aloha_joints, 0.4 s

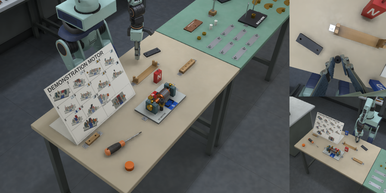R joints -12 33 -8 134 20 14 -47, 368 25 59, 0 0 -100, 54 -84 0, 24. Torso joints 413. Base. Camera 1375 -1196 1301, -44 56 -71, 79 62 0
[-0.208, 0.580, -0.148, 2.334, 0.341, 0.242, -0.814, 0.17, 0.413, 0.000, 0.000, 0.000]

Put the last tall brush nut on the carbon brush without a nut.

[0.038, 0.598, -0.062, 2.092, 0.078, 0.460, -1.261, 0.00, 0.413, 0.000, 0.000, 0.000]
